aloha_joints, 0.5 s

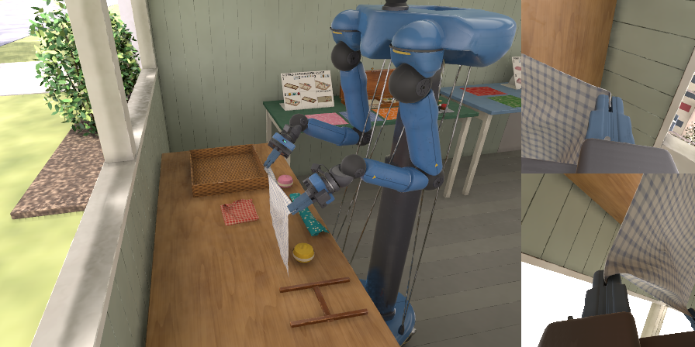R joints -6 -24 138 30 -61 113, 424 -82 306, 70 51 -50, -71 49 -50, 2. L joints 8 -30 144 7 -57 82, 419 237 307, 84 1 -55, 55 0 84, 2. Torso joints 803. Base. Camera 700 1114 929, -18 -86 -48, -98 21 -2
[0.132, -0.529, 2.514, 0.124, -1.000, 1.433, 0.02, -0.106, -0.425, 2.415, 0.517, -1.065, 1.980, 0.02, 0.803, 0.000, 0.000, 0.000]

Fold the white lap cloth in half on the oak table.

[0.128, -0.518, 2.436, 0.126, -0.942, 1.430, 0.05, -0.089, -0.412, 2.336, 0.553, -1.027, 1.922, 0.03, 0.803, 0.000, 0.000, 0.000]
